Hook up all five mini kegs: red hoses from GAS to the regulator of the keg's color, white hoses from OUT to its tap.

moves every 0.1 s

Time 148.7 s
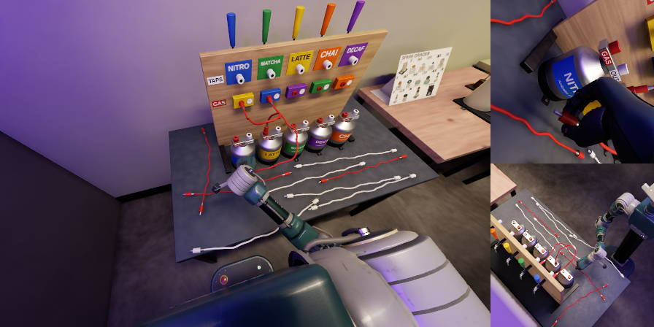C556 R505654341538591517477492597012t514532625i524559626m507559625r490543556l478542551e556636260 E484556

R481462502511503477500
R479463507510503475500i498489496
R479464512509502475500
R480467518507501474500
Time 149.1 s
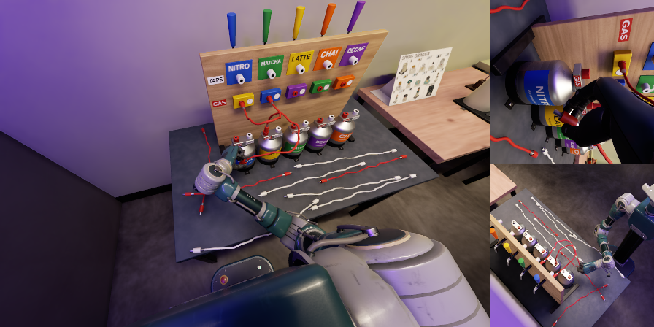C556 R498637346569568527476486596012t514532625i524559626m507559625r490543556l478542551e541634273 E484556

R482472524505501474500
R484477528503500474500e475481538
R485480531501500474500
R488484531499500477500
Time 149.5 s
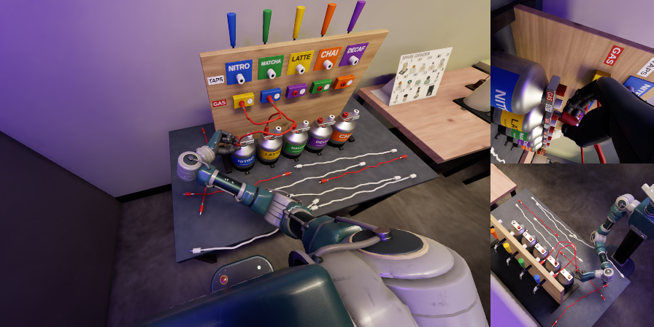C556 R492626359590535527473494596012t514532625i524559626m507559625r490543556l478542551e529627289 E484556

R490487528498499480500
R492490525498499485500
R495493523499499490500
R500498517499500495500
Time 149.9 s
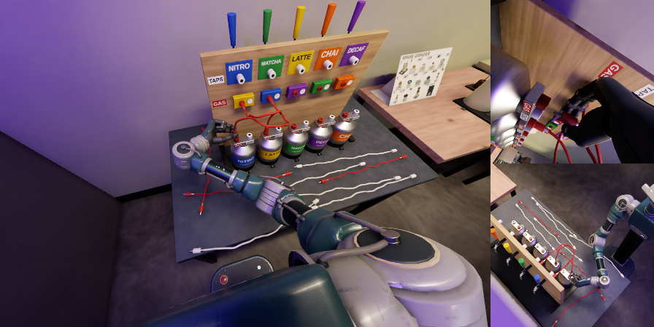C556 R490622370595517527473502596012t514532625i524559626m507559625r490543556l478542551e523620297 E484556

R504503511
R503503504500499500500
R501502500
hold
